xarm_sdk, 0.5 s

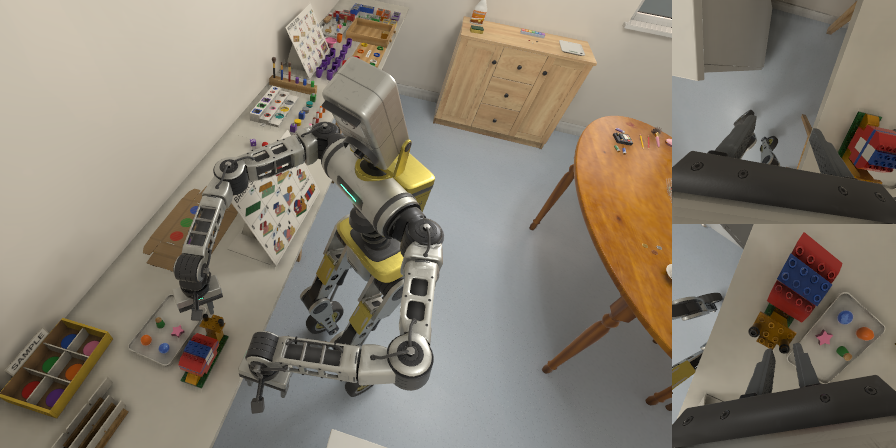R 539 -24 910, 0 0 -100, 100 -7 0, 26. L 480 251 927, 0 0 -100, 65 -76 0, 75. Base. Camera 598 567 1892, -42 -52 -74, -84 54 10
right.set_servo_cartesian([539.5, -24.1, 909.7, -179.9, -0.1, 85.8])
right.set_gripper_position(204)
left.set_servo_cartesian([480.2, 250.8, 927.2, 179.9, 0.2, 40.7])
left.set_gripper_position(578)
base.move(0.0, 0.0, 0.0)

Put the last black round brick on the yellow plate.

right.set_servo_cartesian([501.1, -44.0, 999.8, -180.0, -0.2, 85.8])
right.set_gripper_position(467)
left.set_servo_cartesian([480.1, 250.8, 927.1, 180.0, 0.2, 40.7])
base.move(-0.1, -0.1, 0.0)
